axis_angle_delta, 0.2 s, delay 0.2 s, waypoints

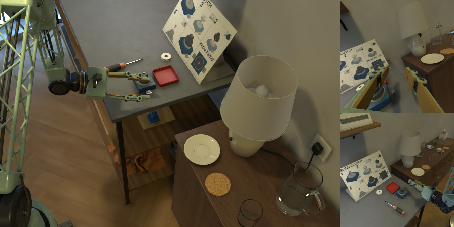R 607 460 103, 94 -23 -25, -33 -81 -49, 62. Camera 251 -539 1266, 27 56 -78, 92 -39 4

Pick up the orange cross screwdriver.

position: -4.0 14.5 -1.2; rotation: -0.72 -0.17 0.67 26.0
